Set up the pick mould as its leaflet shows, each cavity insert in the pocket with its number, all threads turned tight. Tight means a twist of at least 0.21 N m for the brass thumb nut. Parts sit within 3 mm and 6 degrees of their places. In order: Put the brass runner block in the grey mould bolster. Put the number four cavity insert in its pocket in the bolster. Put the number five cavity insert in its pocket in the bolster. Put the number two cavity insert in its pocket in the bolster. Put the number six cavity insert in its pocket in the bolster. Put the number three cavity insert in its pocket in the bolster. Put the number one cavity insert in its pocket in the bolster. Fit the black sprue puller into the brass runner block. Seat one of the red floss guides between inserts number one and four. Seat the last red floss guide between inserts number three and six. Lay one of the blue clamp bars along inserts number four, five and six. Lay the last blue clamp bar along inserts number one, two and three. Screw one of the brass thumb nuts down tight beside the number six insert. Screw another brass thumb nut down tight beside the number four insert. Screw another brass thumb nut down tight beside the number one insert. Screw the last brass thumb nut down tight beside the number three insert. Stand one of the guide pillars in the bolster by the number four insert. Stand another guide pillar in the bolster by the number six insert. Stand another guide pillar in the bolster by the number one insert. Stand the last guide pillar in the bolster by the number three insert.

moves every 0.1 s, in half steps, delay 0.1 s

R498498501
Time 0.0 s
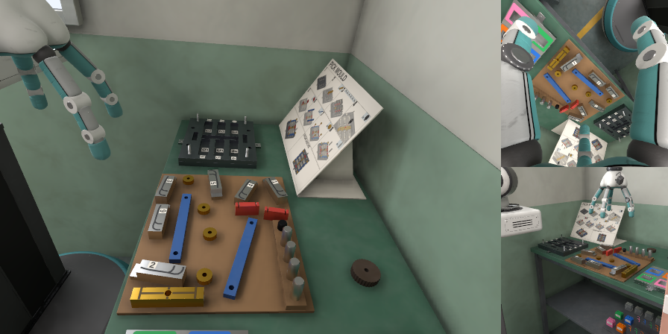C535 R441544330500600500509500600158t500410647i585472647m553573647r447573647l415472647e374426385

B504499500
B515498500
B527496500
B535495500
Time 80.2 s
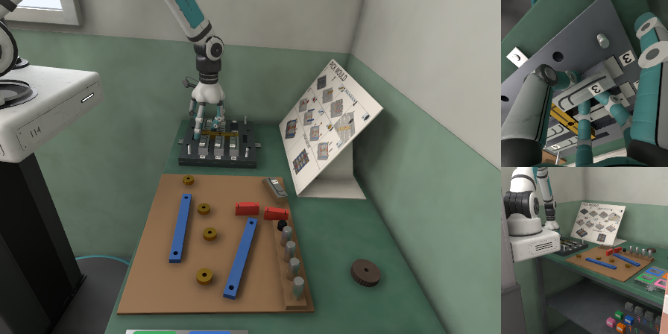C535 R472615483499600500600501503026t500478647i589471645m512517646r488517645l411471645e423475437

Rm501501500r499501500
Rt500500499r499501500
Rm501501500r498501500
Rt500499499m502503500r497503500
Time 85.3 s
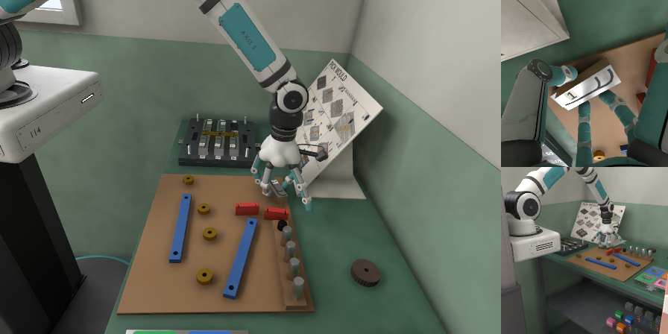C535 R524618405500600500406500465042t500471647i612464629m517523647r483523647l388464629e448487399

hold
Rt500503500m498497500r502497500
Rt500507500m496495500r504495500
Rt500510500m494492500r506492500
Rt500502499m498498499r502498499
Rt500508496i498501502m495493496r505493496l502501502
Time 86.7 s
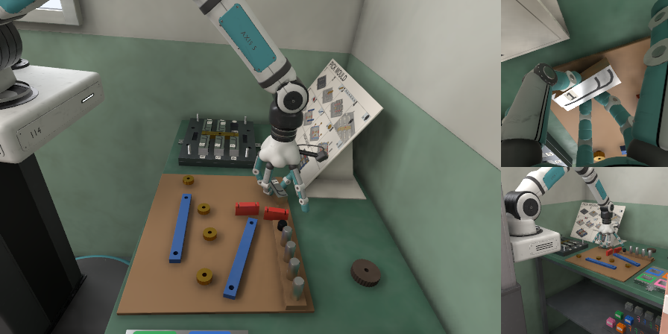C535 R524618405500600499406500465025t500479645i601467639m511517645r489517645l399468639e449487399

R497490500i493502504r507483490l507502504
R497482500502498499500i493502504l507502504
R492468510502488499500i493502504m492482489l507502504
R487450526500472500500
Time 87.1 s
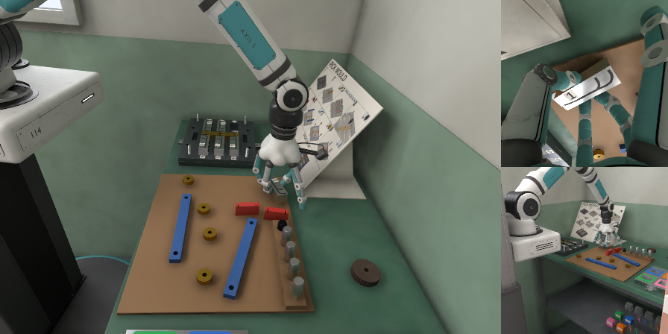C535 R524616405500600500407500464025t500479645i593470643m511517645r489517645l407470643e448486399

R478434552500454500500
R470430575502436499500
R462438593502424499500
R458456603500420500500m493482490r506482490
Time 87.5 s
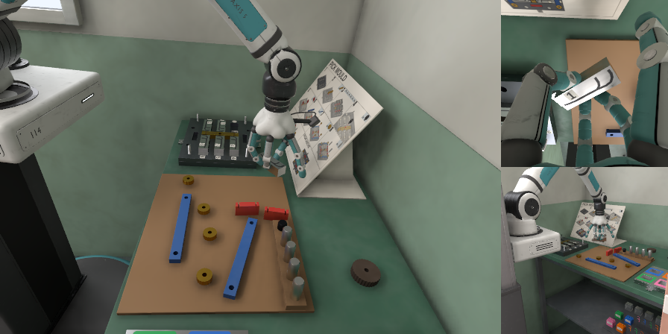C535 R519604418501600500428501430025t500479645i589471645m511517645r489517645l411471645e441478404

R457472609500418500500
R458486610500418500500
R457492609500418500500
R457494609501418502500
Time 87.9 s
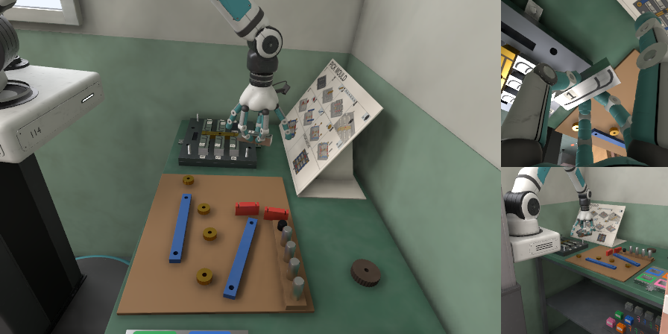C535 R510599442501600500482500402025t500479645i589471645m511517645r489517645l411471645e434473414

R457494609501418502500m494481490r506482490
R457496609502418499500
R459496605502416499500
R460494596501416502500
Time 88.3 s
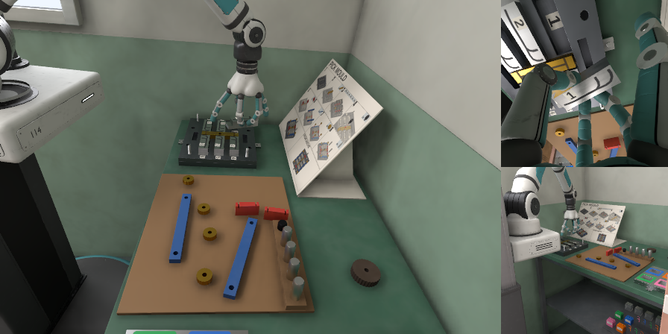C535 R500599467501600500543499410025t500479645i589471645m512517646r489517645l411471645e430474424

R468494579501418502500
R477494558502418499500
R484494533500418500500t500522487m495481489r505482490
R492494513500418500500
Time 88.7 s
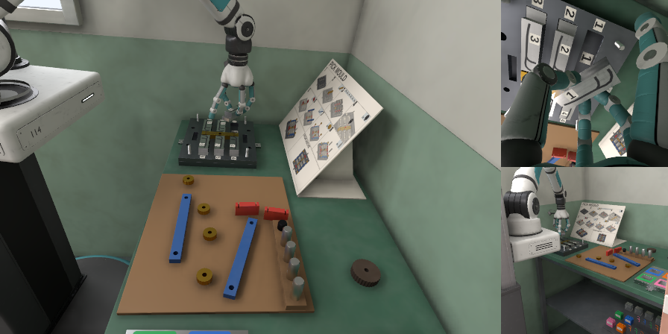C535 R494599483501600500588499453025t500479645i589471645m512516646r489516645l411471645e428476432

R498496501501416502500
R498496497501416502500
R498494497500418500500
R499494498502418499500t500523486r504482490
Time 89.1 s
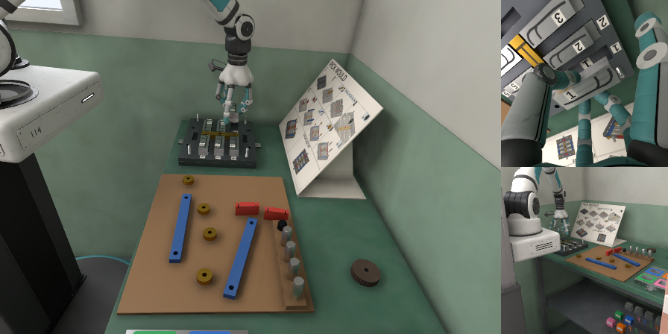C535 R494600483500600500599500514025t500478646i589471645m512516645r489516645l411471645e428477433

R497494500502416499500
R496494498500416500500
R498494497499418498500m496481490r503482491
R499494498499418498500
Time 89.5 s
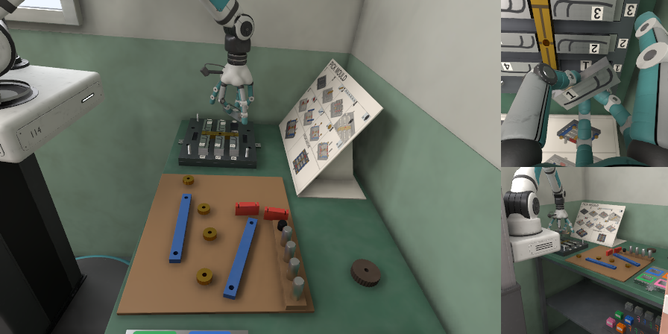C535 R494599484500600500572500569025t500478646i589471645m512516645r488516645l411471645e427477433

R499494498500416500500
R497494500500416500500
R498496497500418500500
R498494497500418500500
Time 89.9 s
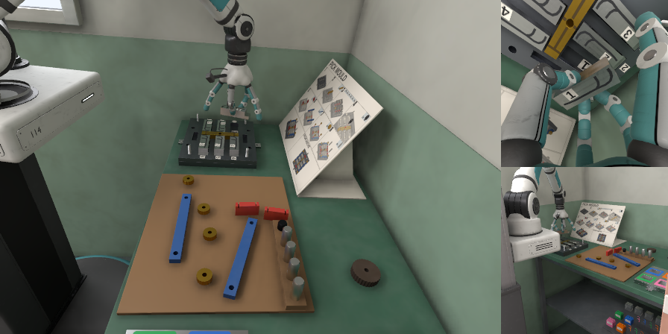C535 R494599484500600500518500598025t500478646i589471645m512516645r488516645l411471645e428477433

R499494498500416500500
R497494500499416498500
R496494498499416498500
R496494498500416500500
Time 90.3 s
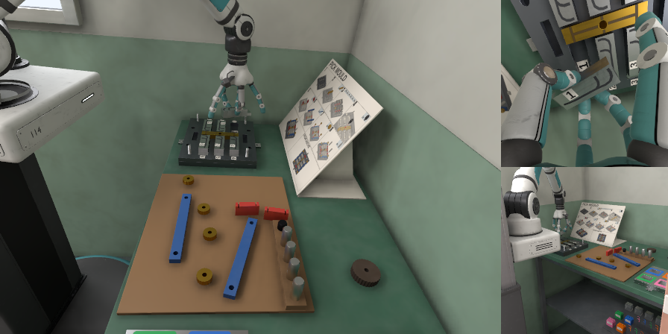C535 R494599484500600500456500590025t500478646i589471645m512516645r488516645l411471645e428477433

R499496498500418500500m497481490r502482491
R499498498500418500500
R499506498500418500500
R498518497502420499500
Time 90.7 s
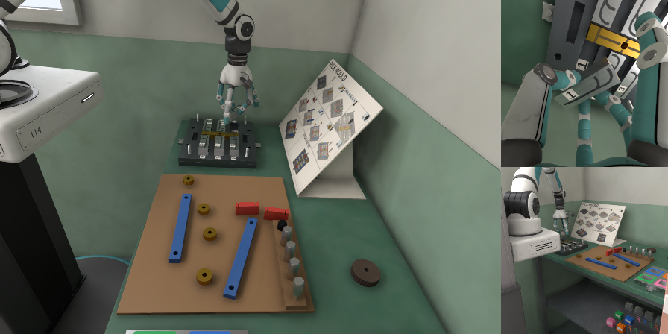C535 R494600484500600500412500547025t500478646i589471645m512516645r488516645l411471645e428477433

R498530497502430499500
R497538500499446498500
R497534500499464498500
R497522500502482499500m498481491r501482492
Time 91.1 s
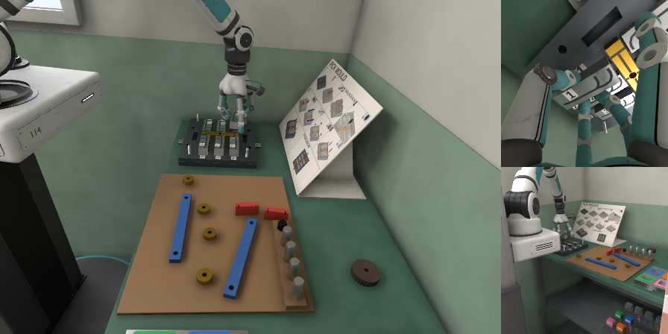C535 R494608484500600500400500502025t500478646i589471645m512516645r488516645l411471645e430480435

R498510497
hold
R499494498500500500500
hold
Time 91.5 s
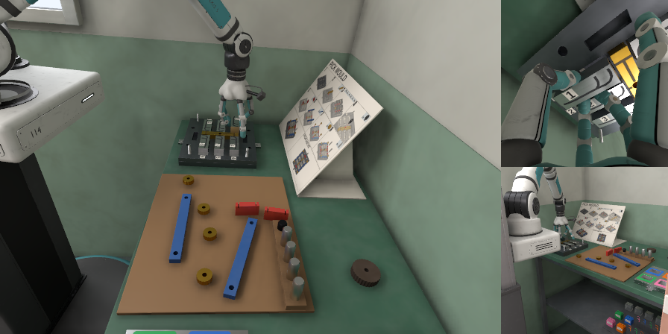C535 R494611483500600501400500497025t500478646i589471645m512516646r488516646l411471645e431482436

hold
R496496498
R496498498
R496498498502498499500
R497500500
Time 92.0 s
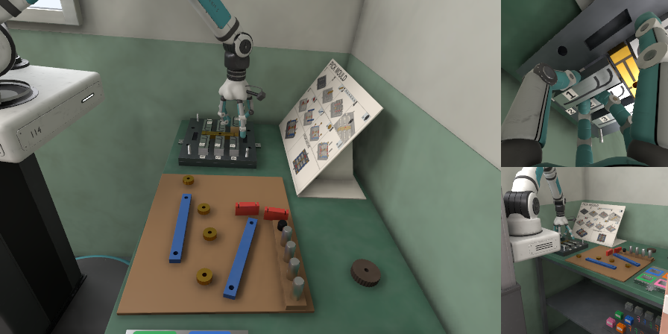C535 R494611483500600500400500497025t500478646i589471645m512516646r488516646l411471645e431482436

R499500498
R499502498
R498504497m499481490r500482491
R498504497
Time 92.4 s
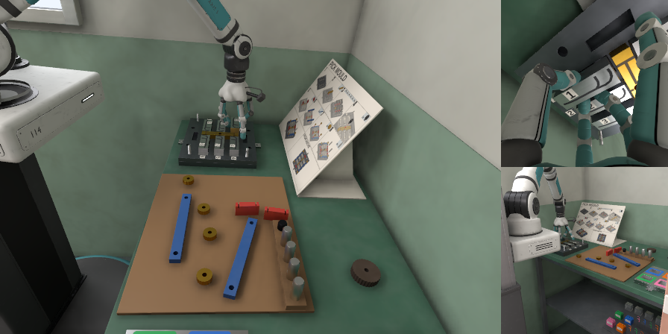C535 R494613484500600501400500496025t500478646i589471645m512516646r488516646l411471645e432483436

R498504497
R498504497
R498502497
hold
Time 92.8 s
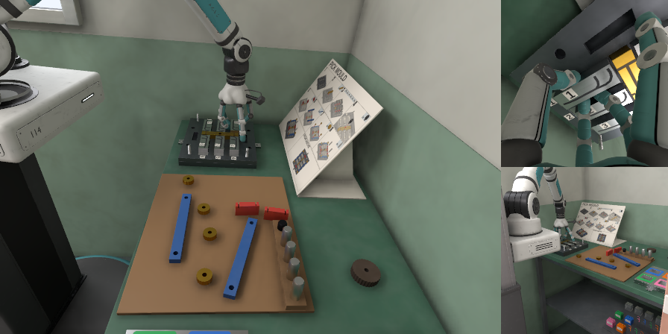C535 R494615483500600501400500496025t500478646i589471645m512516645r488516645l411471645e432484436

R499498498500500500500t500524485m500482491r500483492
hold
hold
R499494498
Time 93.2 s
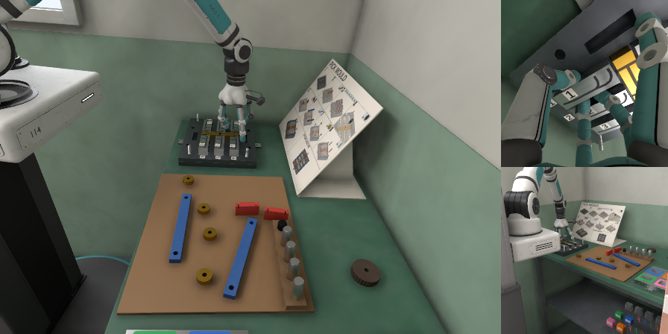C535 R494615483500600501400500496025t500478646i589471645m512516645r488515645l411471645e433484437

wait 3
R499498498t500515492m497491496r500490496
Rt500503499m500498500r500498500
Rt500499500m501500500r499500500
Rm501500500r499500500
Rt500500499m501500499r499500499
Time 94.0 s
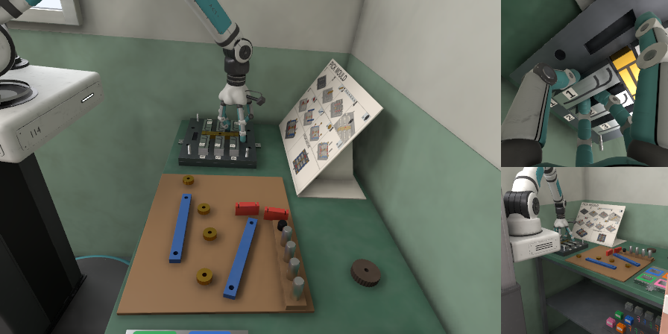C535 R494615483500600501400500496028t500476647i589471645m512517646r488517646l411471645e433484437

Rt500500499m502501499r499501499
R496498498t500499499r498501499
Rm502501500r498501500
Rm502501500
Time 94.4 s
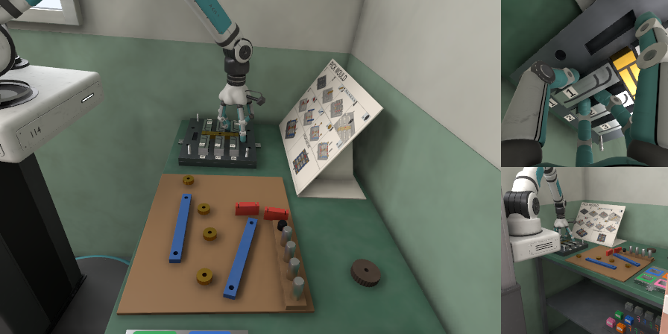C535 R494615483500600501400500496030t500475646i589471645m513518645r487517645l411471645e433484436

Rm502501501
Rt500501501r498501501
Rt500501500m502502501
Rm503502501
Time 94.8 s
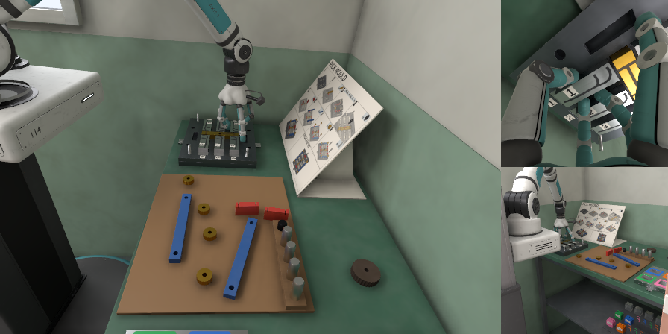C535 R494615483500600501400500496030t500475646i589471645m513518645r486517645l411471645e433484436

R499496496500504500500r498502501
R501490487500512500500
R505480469500524500500
R512466448500544500500
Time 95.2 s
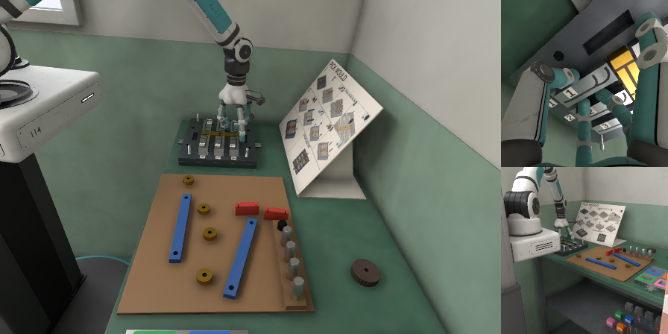C535 R494614482500600501400500500033t500475646i589471645m515519645r485519646l411471645e433484436

R518458429500562500500m499499500r500499500
R524460412500572500500m498499500r501497499
R524468402498576501500t500499501i511497494m499501501r501500500l490497494
R526480398498578501500i513496492m500502501r500501500l484495490
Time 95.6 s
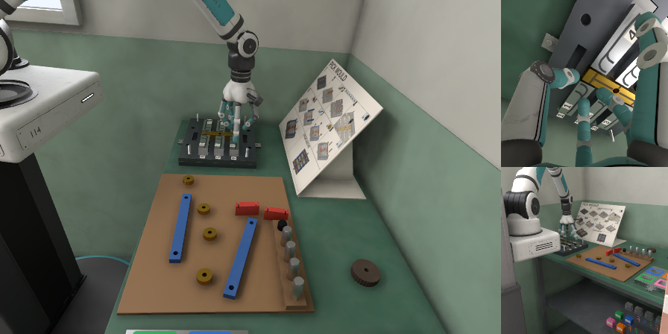C535 R498607468500600501409500541033t500476646i589471645m515519646r484519646l410471645e432477427

R528492397498580501500t500498501i513496492l484495489
R527498396497580500500i512496491r500502500l488496491
R527498396497580500500i511496491m501501500l491497493
R525498397500578500500i509497493
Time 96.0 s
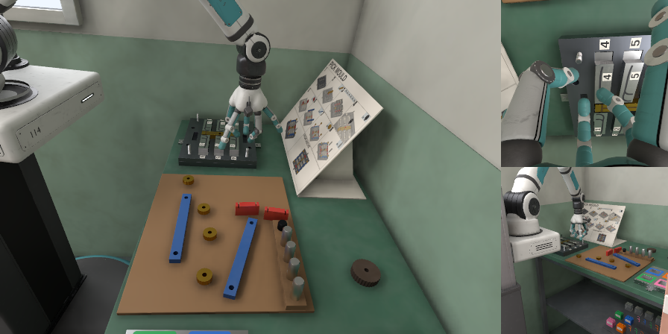C535 R504605446500600500448500586035t500474647i604466637m515520646r485520646l394466635e434474417

R525498397500578500500l496499497
R527498396499580498500
R528498397499580498500l499500499
R526498398498578501500
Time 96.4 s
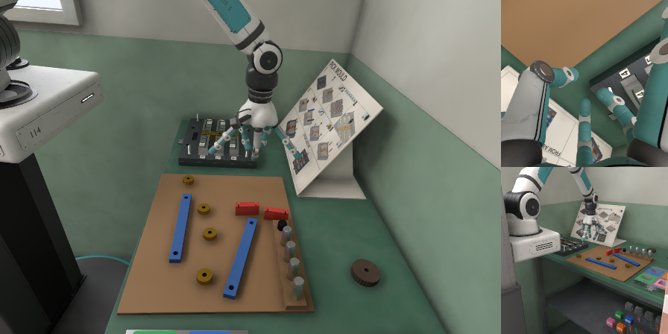C535 R511605423500600501506499600037t500474647i613463629m516521646r485521646l387464630e436474407

R525498397498578501500
R527498396500580500500l498499498
R527498396499580498500
R528498397499578498500
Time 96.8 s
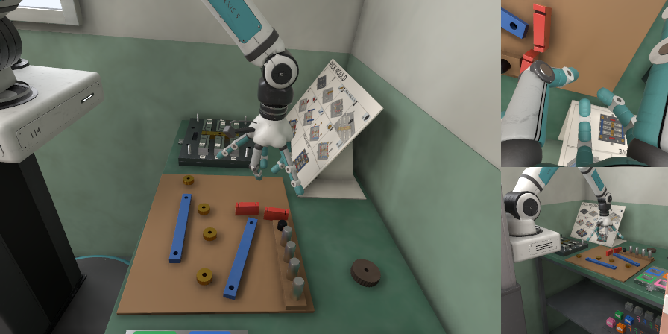C535 R517605401499600501562500579037t500473647i613463629m516521646r485521646l389464631e440476397

R525500399500578500500l499500499
R524502405500576500500
R521506419498568501500
R513512439498554501500l499499499
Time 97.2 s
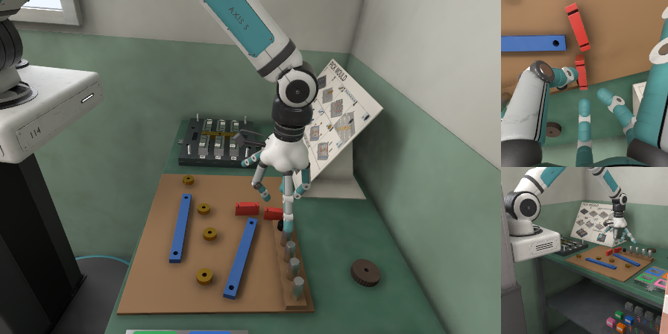C535 R523605379500600501595500531037t500473647i613463629m516521646r485521646l388464630e443480387

R508516460499538498500
R503512480499520498500
R500508493l499500499
hold
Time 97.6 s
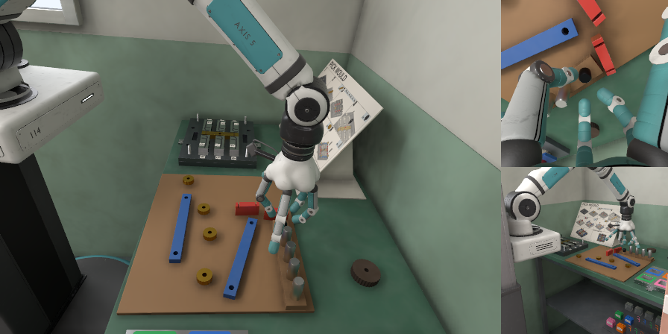C535 R526608370499600500600501501037t500473647i613463629m516521646r485521646l387463629e446484383

hold
hold
hold
R497498500500502500500
R498498501
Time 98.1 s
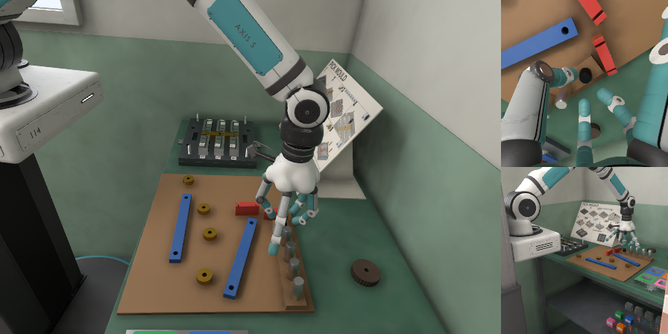C535 R526609370500600500600500501037t500473647i613463629m516521646r485521646l387463629e446484382

R498500501
hold
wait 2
R497500500t500502500m499499500r500499500
R496504501500498497500t500504498i499500501m498498499r501498499l501500501
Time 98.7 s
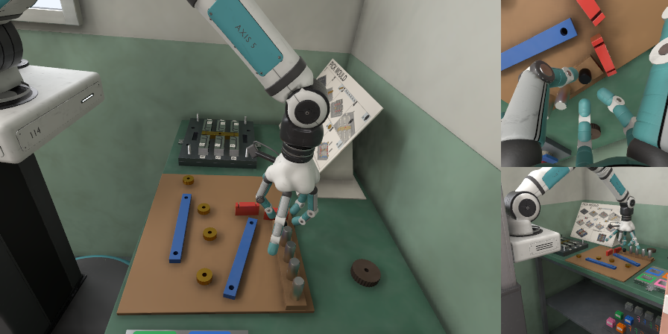C535 R526609370499600500600501500037t500473647i613463629m516521646r485521646l387463629e446484383

R496514501t500501500i500500499m499499500r500500501l501500500
R497520500t500502500r500499500
R497524500t500504499i498501501m498497499r502497499l503501502
R497522500t500501500i502499498m500499500r500499500l499500499
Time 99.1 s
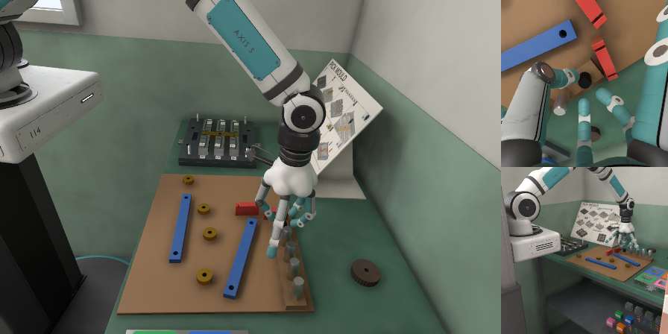C535 R526612370501600500600499501034t500476646i611464631m514520646r485521646l389464630e447485382

R497516500t500498501m500501501l499500500
R499508498i506498494m501502501
R499504498i504499496l499500500
Rt500499500
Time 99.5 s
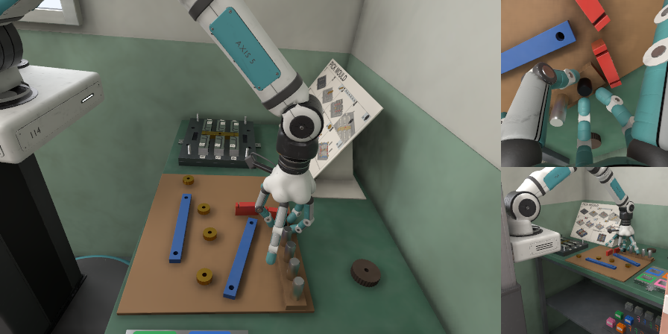C535 R526616370501600500600499501033t500476647i610464631m514520647r485519646l387463629e448487382

Ri503499497
hold
Rt500502500i502499498m499498500r501499500
Rt500506500m497495500r503497500
Rt500509500m495493500r505494500
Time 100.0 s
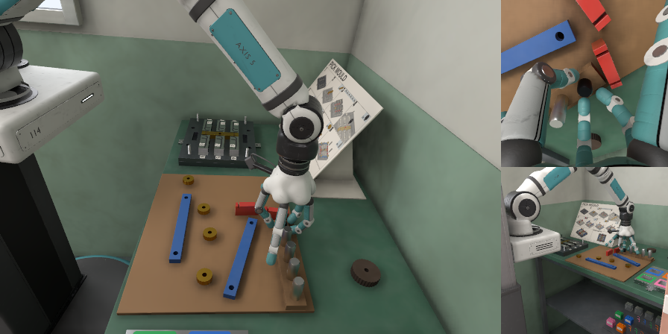C535 R526616370501600500600499501032t500476647i611464631m514520647r486519646l388464630e448487382

R497498500t500505500m497495500r506492500
Rt500505500i502500498m496495500r503496500
Rt500504500m497495500r503496500
Rt500509495i501500499m495493496r504495496l500499500
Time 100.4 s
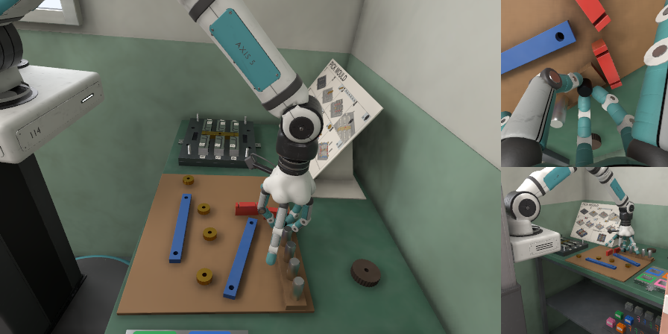C535 R526616370501600500600499501019t500483647i611464631m510514648r490514647l388464630e448487382

Rt500517489i498501501m491488490r509488491l503501502
Rt500518488i495501504m490486489r510487490l506502505
Rt500516490i494502505m491488491r508489492l506502505
Rt500517489i496501503m490486490r509487491l506502505
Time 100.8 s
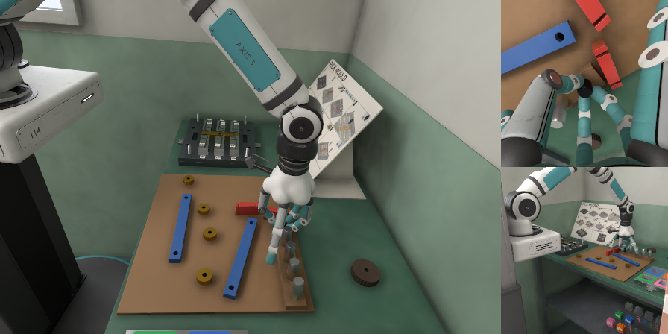C535 R526616370501600500600499501015t500485646i605466636m510513647r491513646l392465634e448487382

Rt500518488i497501502m489485489r510486490l506502505
Rt500519488l506502504
R499496498r510485489l506502504
R499490498t500519487m489484488
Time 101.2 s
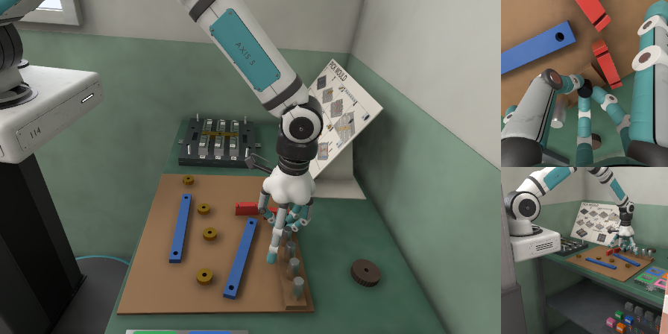C535 R526616370501600500600499501015t500485646i598468641m509513647r491513646l400467639e448487382

R497482500i502499498l505502503
R497468500
R498456501
R494456509500500503500t500521486m489483487r511484488l504501502
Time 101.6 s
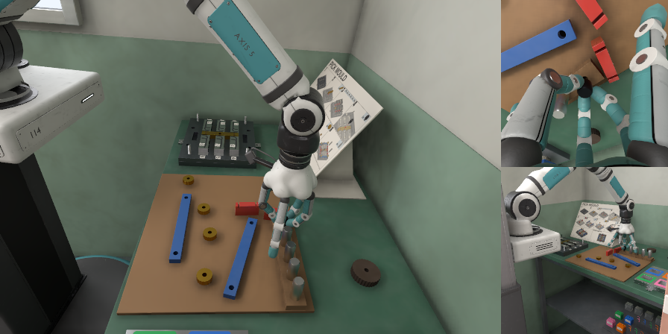C535 R526611370501600500600499501015t500485646i595469643m509513646r491512646l405469642e447485382

R488462521m488483487
R479476544
R471488567i505499497r512484488l503501501
R460496589
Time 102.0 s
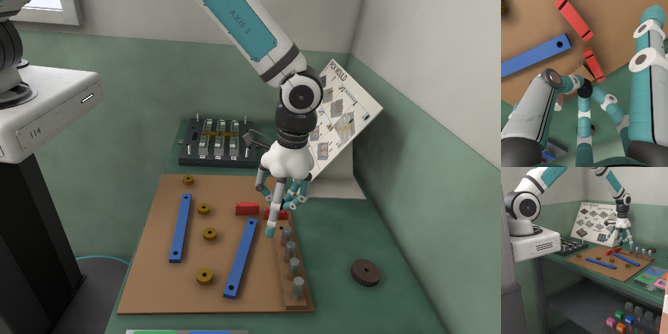C535 R523605377499600500600501501015t500485646i595469643m509513646r491512646l408470644e443480385

R454496601
R453498607
R451498608
R451498608
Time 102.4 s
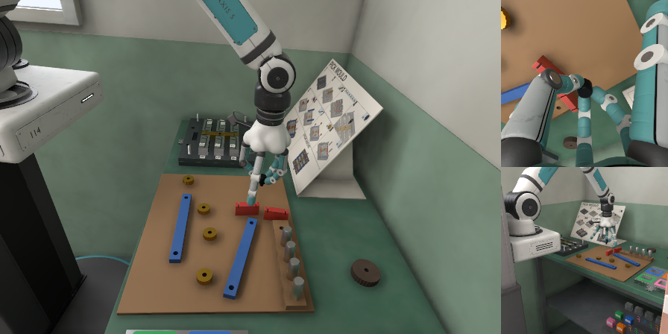C535 R513605400500600499600500501015t500485646i599468640m509513646r491512646l410471645e438474395

R451496608
R451498608
R452498609
R452498609
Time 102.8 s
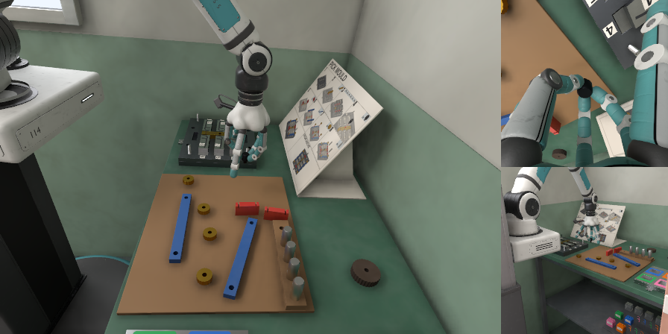C535 R503605424500600499600500501015t500485646i599468640m509513646r491512646l410471645e433470406

R451496608
R450498606
R453498607
R455498600
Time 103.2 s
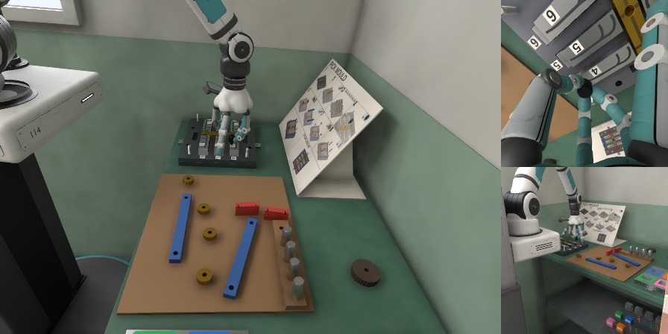C535 R492605448500600499600500501015t500485646i599468640m509513646r491512646l410471645e428469417

R459500590
R468504569
R477506548
R487506524
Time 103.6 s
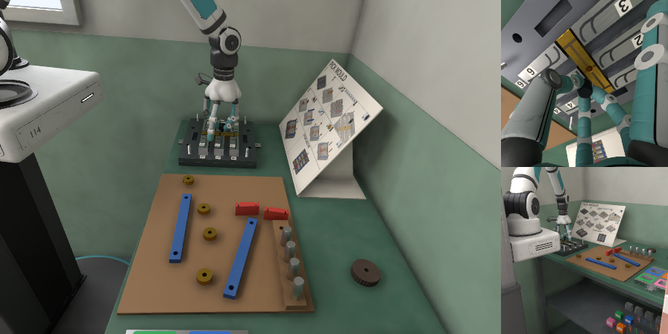C535 R484606466500600499600500501015t500485646i600468640m509513646r491512646l410471645e425470425

R494504509
hold
hold
hold
hold
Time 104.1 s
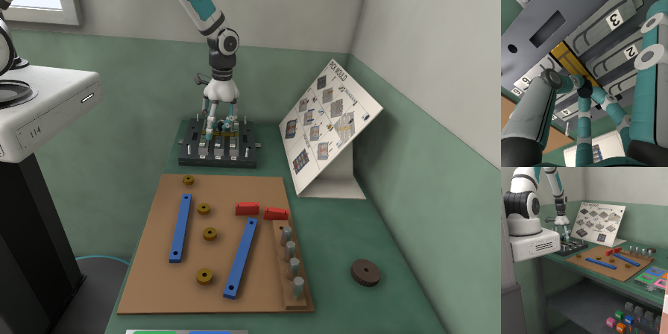C535 R484607468499600500600501501015t500485646i600468640m509513646r491512646l410471645e425471427

hold
R498496497
hold
R498498497
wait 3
R496498498
R496500498
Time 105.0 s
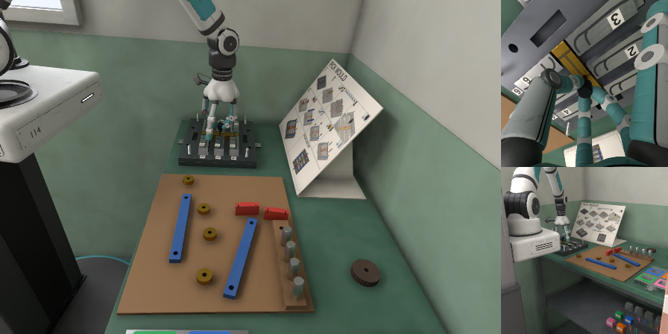C535 R483607468499600500600501501015t500485646i600468640m509513646r491512646l410471645e425471427

R496502498500500497500
R499504498
R499504498
R499506498
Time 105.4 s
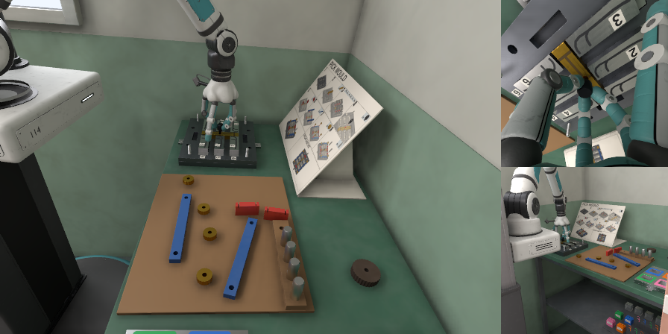C535 R483608468500600500600500501015t500485646i600468640m509513646r491512646l410471645e425471427

R496506498
R496506498
R499506498m489482487l501500500
R499506498
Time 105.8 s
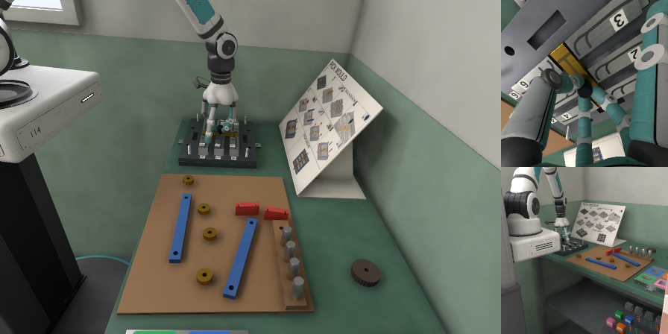C535 R483610468500600500600500501015t500485646i600468640m509513646r491512646l410471645e425472428

R499506498
R497506500r511483488
R499504498
hold
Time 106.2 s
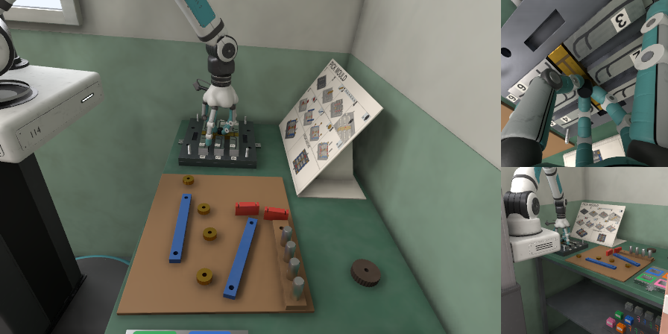C535 R483611468500600500600500501015t500485646i600468640m510513646r491513646l411471645e426473429

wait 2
Rt500511494m494491494r506491494
Rt500501500m500499500r500499500
Rt500499500m500501500r500501500
Rm500501500r500501500
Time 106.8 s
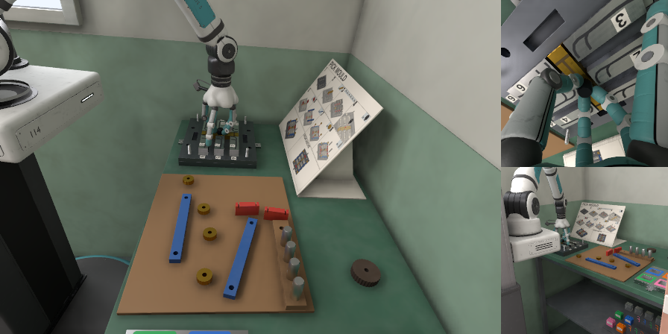C535 R483611468500600500600500501018t500483647i600468640m510514647r490513646l411471645e426473429

Rt500500499m500501499r500501499
Rt500499499i501500499m501501499r499501499l498499499
Rt500495500i502499498m503504500r497504500l496499498
Rt500494500i505498496m503505500r496505500l486496493
Rt500496501i512496491m502503501r497503501l484495491
